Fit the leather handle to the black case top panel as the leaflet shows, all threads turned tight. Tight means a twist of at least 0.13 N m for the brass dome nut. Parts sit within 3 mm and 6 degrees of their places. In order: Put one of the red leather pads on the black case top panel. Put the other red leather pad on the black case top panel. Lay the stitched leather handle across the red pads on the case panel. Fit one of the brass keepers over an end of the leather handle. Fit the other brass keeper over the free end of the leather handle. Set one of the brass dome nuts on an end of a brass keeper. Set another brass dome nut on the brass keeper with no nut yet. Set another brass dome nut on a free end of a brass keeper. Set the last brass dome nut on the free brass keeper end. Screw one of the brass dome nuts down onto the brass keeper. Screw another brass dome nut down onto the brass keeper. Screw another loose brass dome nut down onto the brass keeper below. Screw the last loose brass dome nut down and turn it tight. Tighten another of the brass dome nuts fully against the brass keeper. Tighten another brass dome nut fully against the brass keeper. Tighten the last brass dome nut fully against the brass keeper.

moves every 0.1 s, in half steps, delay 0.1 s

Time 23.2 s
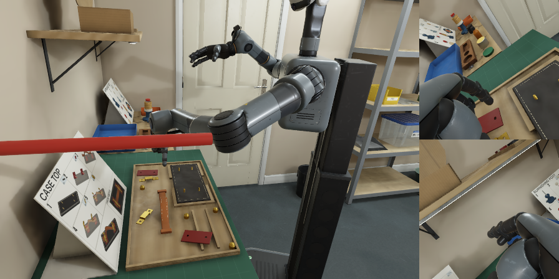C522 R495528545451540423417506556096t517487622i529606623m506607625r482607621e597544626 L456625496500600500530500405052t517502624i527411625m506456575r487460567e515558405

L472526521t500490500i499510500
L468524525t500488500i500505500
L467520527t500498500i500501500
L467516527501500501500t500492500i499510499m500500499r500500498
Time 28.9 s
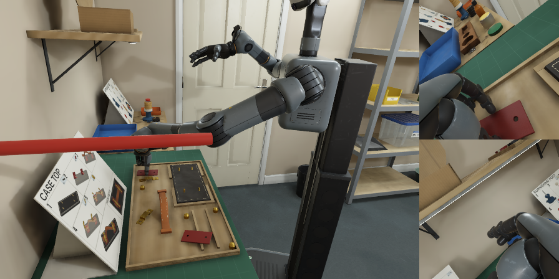C522 R495528545451540423417506556096t517487622i529606623m506607625r482607621e597544626 L435648511500600499531500405016t516473624i526425625m506456575r487460567e508569438

Lt501494498i500505499m500500499r500500499
Lt501491497i499509498m500500497r500500497
Lt501489497i499511498
L501502501m500500497r500500497
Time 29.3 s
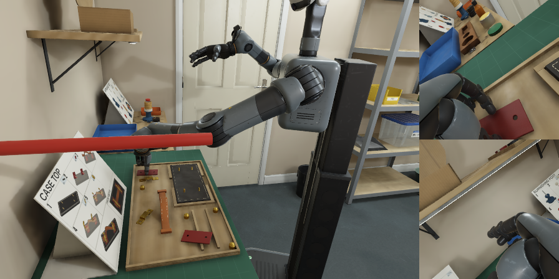C522 R495528545450540423417506556096t517487622i529606623m506607625r482607621e597544626 L435648511500600500531500405014t517472623i526428624m506456573r487460565e508569438

Lm500500497r500500497
Lm500500497r500500497
Lm500500497r500500497
hold
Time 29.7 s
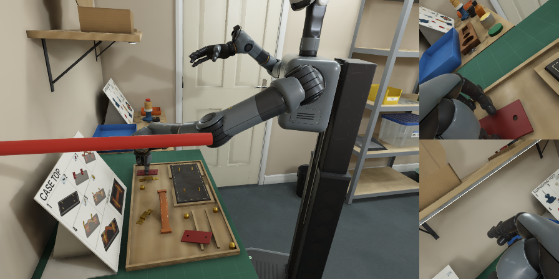C522 R495528545450540423417506556096t517487622i529606623m506607625r482607621e597544626 L435648511500600500531500405014t516472623i526428625m506456569r487460561e508569438

L500494500m500500497r500500497
L500484500
L505470494m500500497r500499498
L521458486
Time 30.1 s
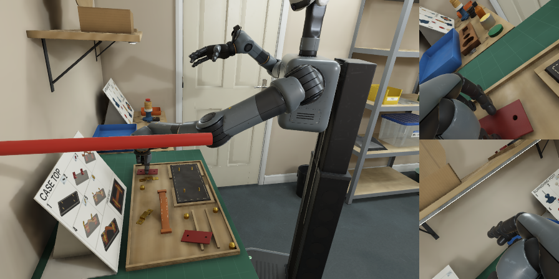C522 R495528545451540423417506556096t517487622i529606623m506607625r482607621e597544626 L435645511500600500531500405013t516471623i526428625m506456566r487460558e508568435

L537458472500498500500
L559464457501496499500m500499499r500499499
L574472446501496499500
L584480439500496500500
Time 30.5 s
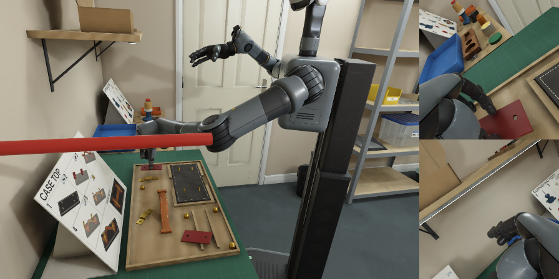C522 R495528545451540423417506556096t517487622i529606623m506607625r482607621e597544626 L445637504499600500533500406014t516471623i526428625m506455564r487458557e513566416

L590484436
L590484436500496497500
L590484436e558466417
L590486436501496499500e561458423
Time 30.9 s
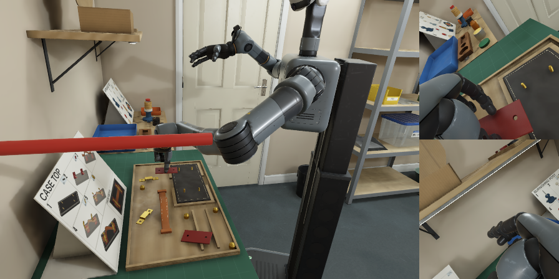C522 R495528545451540423417506556096t517487622i529606623m506607625r482607621e597544626 L465632490499600500536500407014t516471623i526428625m506455564r487458557e526561395

L587490436501496499500
L580496440500496497500
L569508449
L550522464
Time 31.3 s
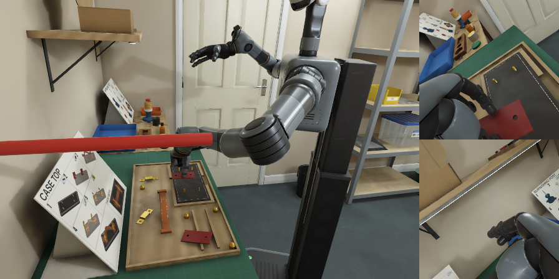C522 R495528545451540423417506556096t517487622i529606623m506607625r482607621e597544626 L483631476499600500539500408014t516471623i526428625m506455564r487458557e539552382

L530532479
L514532491
L504524496
hold
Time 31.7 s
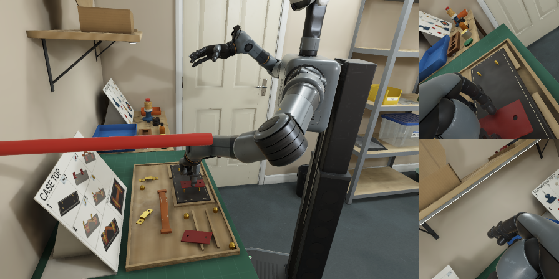C522 R495528545451540423417506556096t517487622i529606623m506607625r482607621e597544626 L489637472500600500538500408014t516471623i526428625m506455564r487458557e542553381

L500502500
hold
hold
L499500499500498500500
L494502497504498498500
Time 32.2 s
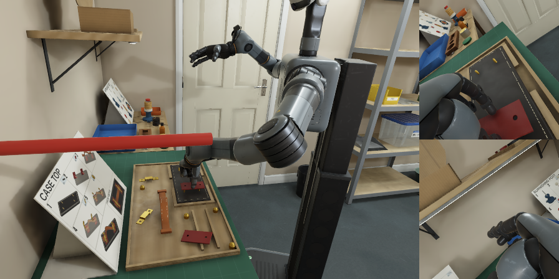C522 R495528545450540423417506556096t517487622i529606623m506607625r482607621e597544626 L489638472500600500539500408014t516471623i526428625m506455564r487458557e542554381

L494506497
L497508497
L500510500
L500510500
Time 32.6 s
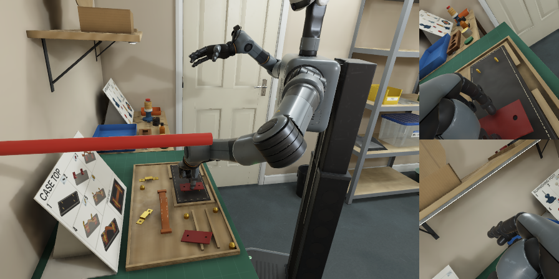C522 R495528545450540423417506556096t517487622i529606624m506607625r482607621e597544626 L488639472501600502539501408014t516471623i526428625m506455564r487458557e542554381

L500510500
L500510500
L500510500
L501510501
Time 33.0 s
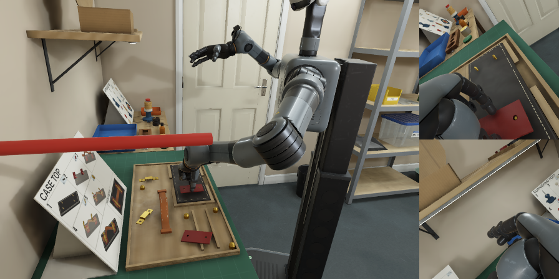C522 R495528545451540423417506556096t517487622i529606623m506607625r482607621e597544626 L488641472501600502539501408014t516471623i526428625m506455564r487458557e542556382

L500510500
L500508500
L500506500
L500504500
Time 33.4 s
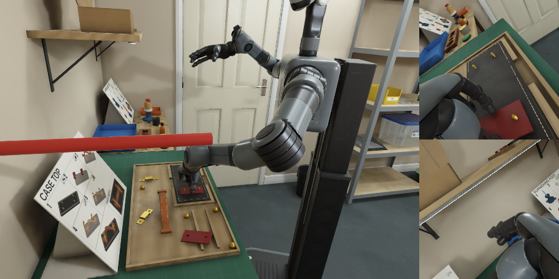C522 R495528545451540423417506556096t517487622i529606624m506607625r482607621e597544626 L488643472501600502539501408014t516471623i526428625m506455564r487458557e542557382

L500504500
L501506501
L500500500
hold
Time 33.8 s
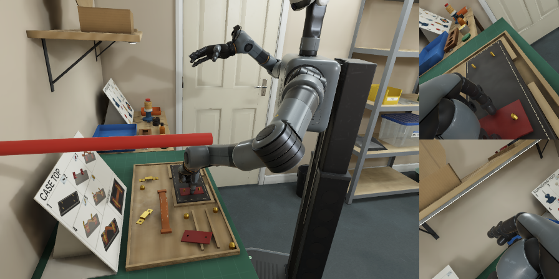C522 R495528545450540423417506556096t517487622i529606623m506607625r482607621e597544626 L488644472500600502539501408014t516471623i526428625m506455564r487458557e542557382

hold
hold
hold
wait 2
L501500501e517520499
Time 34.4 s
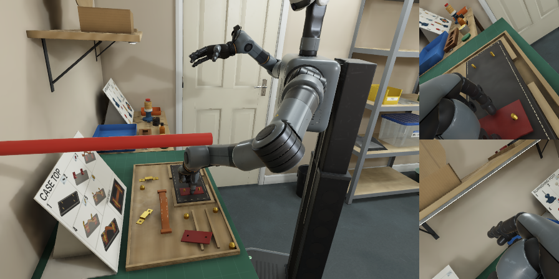C522 R495528545450540423417506556096t517487622i529606623m506607625r482607621e597544626 L488644472501600502539501408014t516471623i526428625m506455564r487458557e542557382

Le531542502
L501500501e537550504
Le540554510
L500500503e543556513
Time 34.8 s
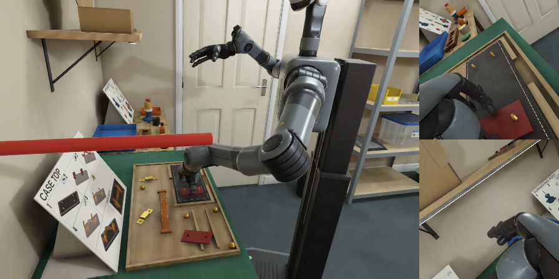C522 R495528545451540423417506556096t517487622i529606623m506607625r482607621e597544626 L488644472501600502539501408014t516471623i526428625m506455564r487458557e550567383

Le545560520
L500498503e546564527
Le541554527
hold
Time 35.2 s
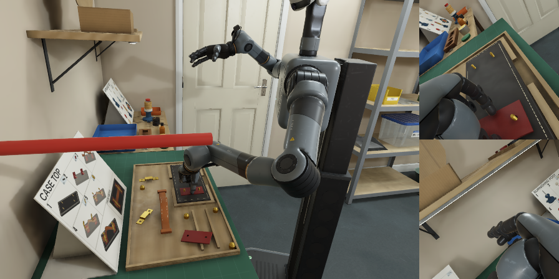C522 R495528545451540423417506556096t517487622i529606623m506607625r482607621e597544626 L488644472501600502540501408014t516472623i526428625m506455564r487458557e559580388

L500500503500500500500
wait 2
Lt502491498i500507499r500499500
Lt501498499i500504499m500501504r500501504
Lt501506500i500499500m500501508r500500507
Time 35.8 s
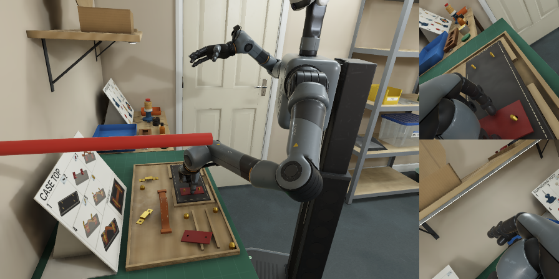C522 R495528545451540423417506556096t517487622i529606623m506607625r482607621e597544626 L488644472501600502540501408014t516472623i526428625m506455564r486458557e560580389

Lt501509500i500498500m500499507r500502509
Lt501509500m500500506
Lt500505500m500501504
Lm500501503
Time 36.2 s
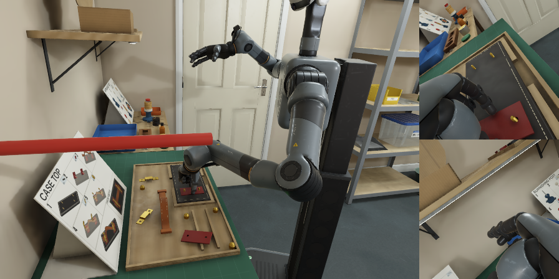C522 R495528545450540423417506556096t517487622i529606623m506607625r482607621e597544626 L488644472501600502540501408023t517481623i526427625m506455573r487460566e559580389

hold
L499498499
hold
L500490500t500499500
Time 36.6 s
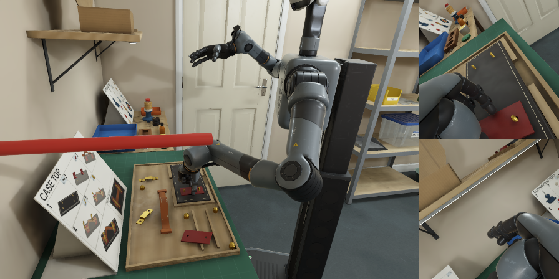C522 R495528545450540423417506556096t517487622i529606623m506607625r482607621e597544626 L488644472501600502540501408024t517482623i526427625m506456575r487460567e559580389

L500476500
L501464490500502500500
L503454476500506500500
L505460447500512500500e509450464
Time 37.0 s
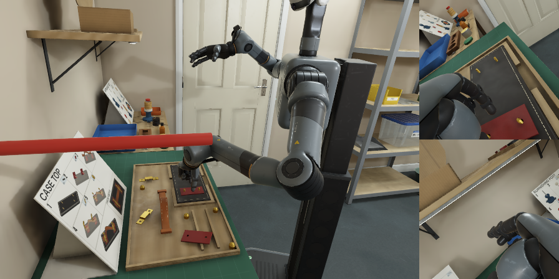C522 R495528545451540423417506556096t517487622i529606623m506607625r482607621e597544626 L488636469501600502538501407023t517481623i526427625m506456575r487460567e559576385

L505476415500518500500e517436458
L507490395500524500500e520432461
L508500385499528499500e520440470
L508506382499530499500
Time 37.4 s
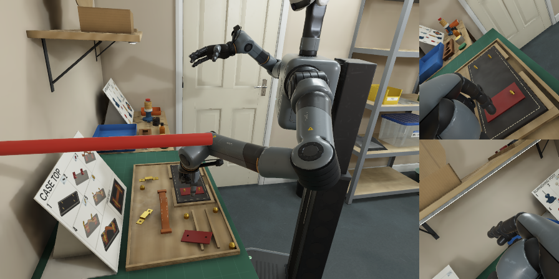C522 R495528545451540423417506556096t517487622i529606624m506607625r482607621e597544626 L490633448500600501521501402023t517481623i526427625m506456575r487460567e564562377

L508506382499530499500
L508508385500530500500
L507514389500528500500
L506524405499522499500
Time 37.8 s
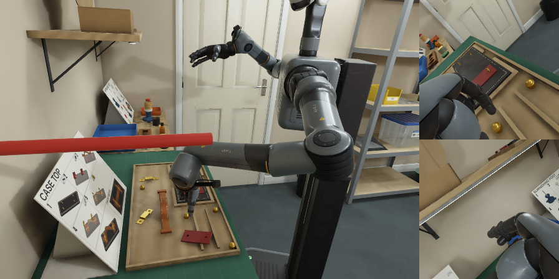C522 R495528545451540423417506556096t517487622i529606623m506607625r482607621e597544626 L492635423499600501499501400023t517481623i526427625m506456575r487460567e567556375

L507534428499516499500
L504538455499510499500
L502534480
L501522496
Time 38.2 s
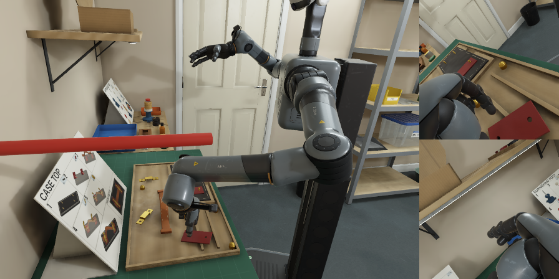C522 R495528545451540423417506556096t517487622i529606623m506607625r482607621e597544626 L492642412500600500491500400023t517481623i526427625m506456575r487460567e567560376

L501510501
hold
hold
hold
L499502499500498497500
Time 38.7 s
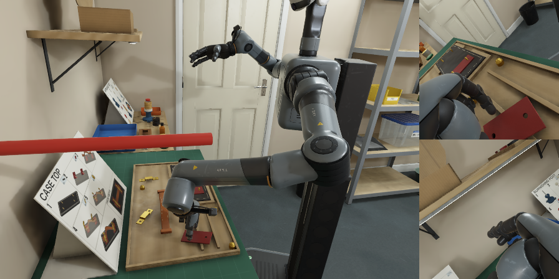C522 R495528545450540423417506556096t517487622i529606623m506607625r482607621e597544626 L493644412500600500491500400023t517481623i526427625m506456575r487460567e566561376

L496502499501496493500
L496504499500494492500
L496506499500494489500
L496504499500494492500
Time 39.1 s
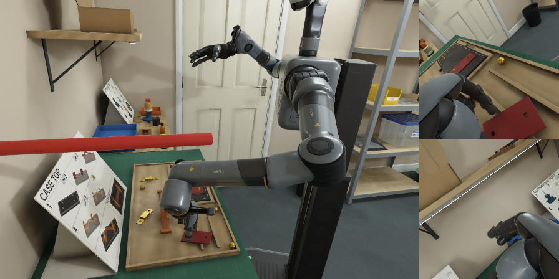C522 R495528545450540423417506556096t517487622i529606623m506607625r482607621e597544626 L492645412507600500495500400023t517481623i526427625m506456575r487460567e564562377

L499504499
L503504500
L501504501
L500506500
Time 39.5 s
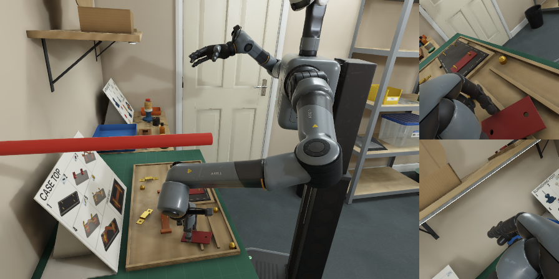C522 R495528545450540423417506556096t517487622i529606623m506607625r482607621e597544626 L492645412508600500497500400023t517481623i526427625m506456575r487460567e563563377

L500506500
L500506500
L500506500
L500506500
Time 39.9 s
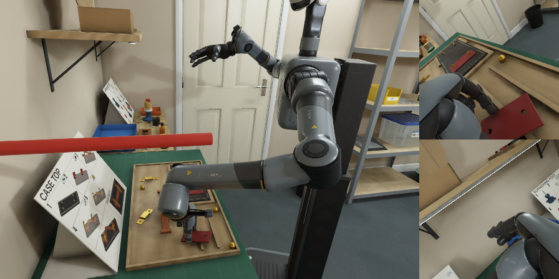C522 R495528545451540423417506556096t517487622i529606623m506607625r482607621e597544626 L492647412508600500497500400023t517481623i526427625m506456575r487460567e563564378

L500506500
L500500500
hold
hold
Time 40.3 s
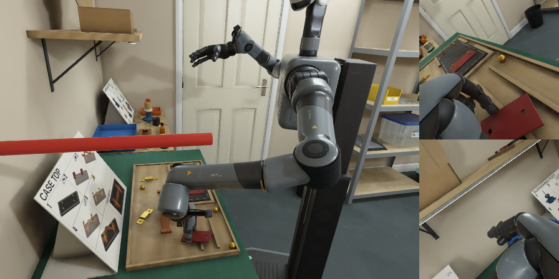C522 R495528545451540423417506556096t517487622i529606623m506607625r482607621e597544626 L492647412508600500497500400023t517481623i526427625m506456575r487460567e563564378

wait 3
Lt500496500i500503500
Li500504500
L501502499t500501500
Lt500502500i500505500
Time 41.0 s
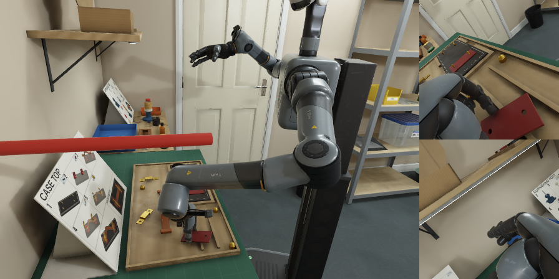C522 R495528545450540423417506556096t517487622i529606623m506607625r482607621e597544626 L492646412508600500497500400020t517479623i526428625m506456575r487460567e563564378

hold
Li499505500
L500502497i499506500
Li499506500
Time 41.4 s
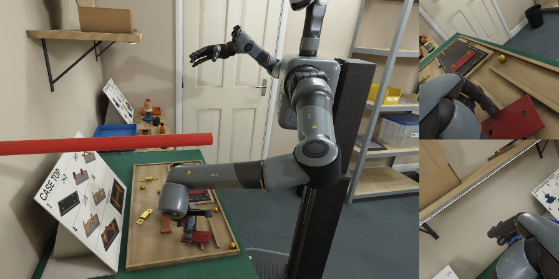C522 R495528545450540423417506556096t517487622i529606623m506607625r482607621e597544626 L492646412508600500497501400021t517481623i526431625m506456575r487460567e563564378

Lt500499500i500502499
Lt500495499i499506498m500500499r500500499
Lt501490499i499510497m500500497r500500497
Lt501488498i499512497
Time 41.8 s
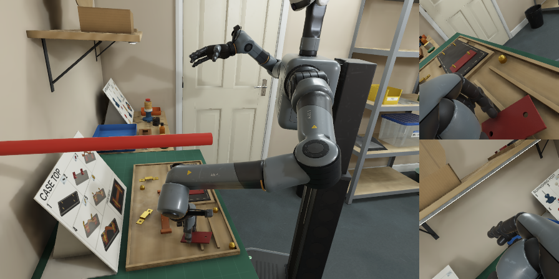C522 R495528545450540423417506556096t517487622i529606623m506607625r482607621e597544626 L492646412508600500497500400017t517479623i525434625m506456574r487460566e563564378

Lm500500497r500500497
Lm500500497r500500497
Lm500500497r500500497
Lm500500497r500500497
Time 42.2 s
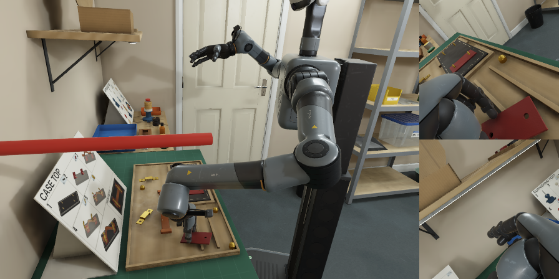C522 R495528545450540423417506556096t517487622i529606623m506607625r482607621e597544626 L492646412508600500497500400017t517478623i525434625m506456570r487460562e563564378

L501502499m500500497r500500497
L500496500
L500484500m500500497r500499498
L499470507
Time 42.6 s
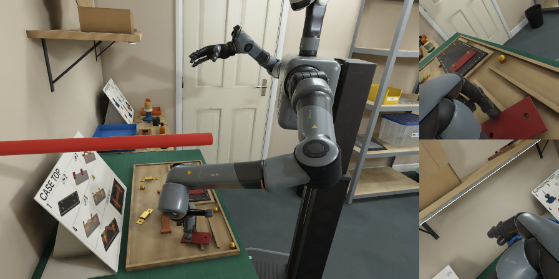C522 R495528545451540423417506556096t517487622i529606623m506607625r482607621e597544626 L492646412508600500497500400017t516478623i525434625m506456567r487460559e564563377

L498460523
L493458546501496501500m500499498r500499499
L489468571502492504500
L484478591502488504500
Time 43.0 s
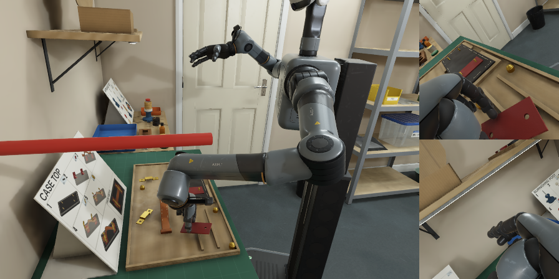C522 R495528545451540423417506556096t517487622i529606623m506607625r482607621e597544626 L491638419507600500499500400017t516478623i525434625m506455564r487458557e564560376

L481486603502486504500
L480490610500486506500
L482492611502486507500
L483490610502486507500
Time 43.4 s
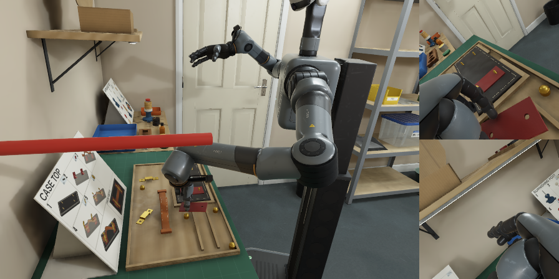C522 R495528545450540423417506556096t517487622i529606623m506607625r482607621e597543626 L486635442504600501509501400017t516478623i525434625m506455563r487458557e559565379

L482490611502484507500
L482490611500484508500
L482492611500486508500
L482492611499486507500
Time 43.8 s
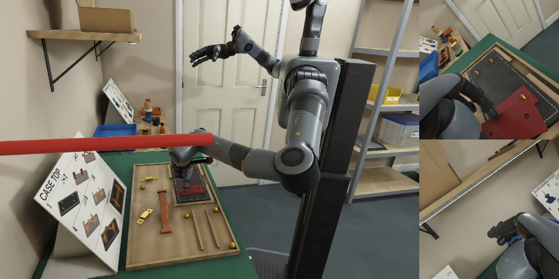C522 R495528545450540423417506556096t517487622i529606623m506607625r482607621e597543626 L482633466499600502520502402017t516478623i525434625m506455563r487458557e552574387

L482492611499486507500
L482492611502486507500
L482492611502486507500
L483496607499486507500
